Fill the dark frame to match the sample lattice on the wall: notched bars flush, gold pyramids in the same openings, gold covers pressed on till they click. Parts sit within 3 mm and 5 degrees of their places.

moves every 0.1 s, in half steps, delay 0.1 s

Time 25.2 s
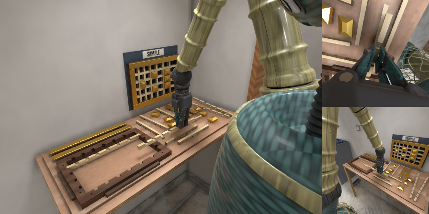C525 R512614447502600500566498424011e549457393

R379500452e442512475
R381500452e440514473
R381500452500498504500e438516471
R381500452e440518469
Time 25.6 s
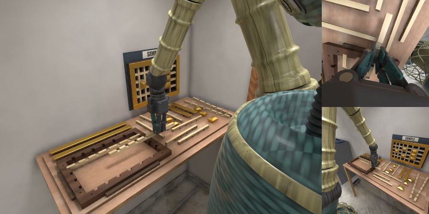C525 R486615437502600500566499425011e534460385

R385500454e442522471
R391502458e446524475
R413510465
R440516477
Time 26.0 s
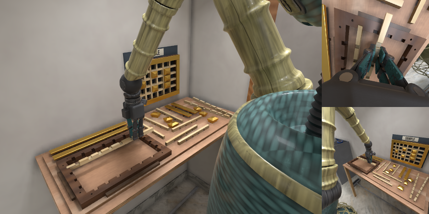C525 R465615428501600500566499425011e524464379

R466520489
R484520496
R494514498
R498508498
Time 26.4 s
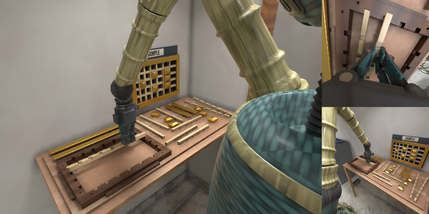C525 R459620426501600500566499425011e517468379

hold
R500500500
R502500502
hold
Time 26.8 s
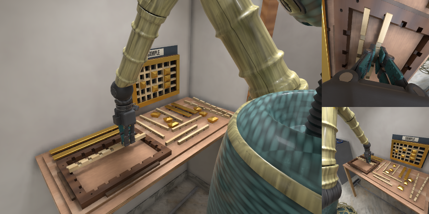C525 R458620426500600500566500425011e516468379

R500498500
hold
hold
hold
hold
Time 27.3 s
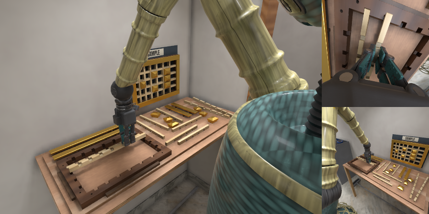C525 R459620426500600500566500425011e517468379

R500504500
R500508500500498500500
R500510500
R500508498
R500512498
